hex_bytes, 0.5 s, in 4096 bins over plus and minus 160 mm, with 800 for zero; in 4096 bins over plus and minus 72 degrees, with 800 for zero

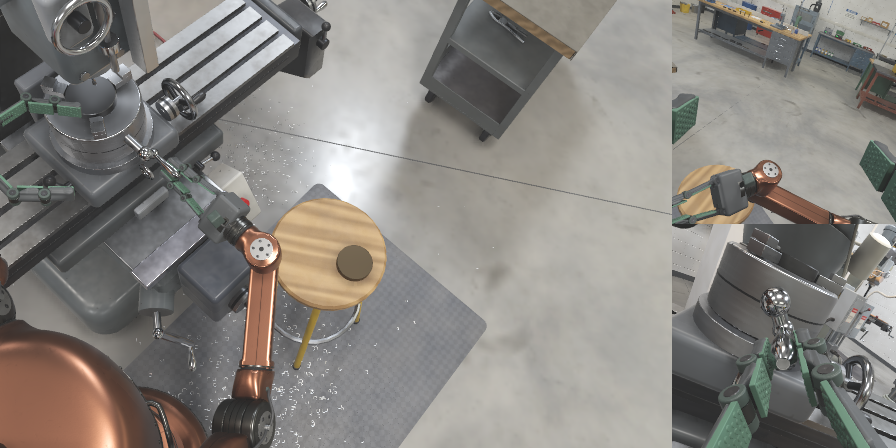R -164 1190 621, -75 -1 66, 50 -66 56, 22. L -261 847 465, 99 14 10, 11 -6 -99, 138. Camera 2225, 14 91 40, 99 -16 0

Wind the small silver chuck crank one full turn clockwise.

8876F57FE7F7807D0AE1E800800800800800800000
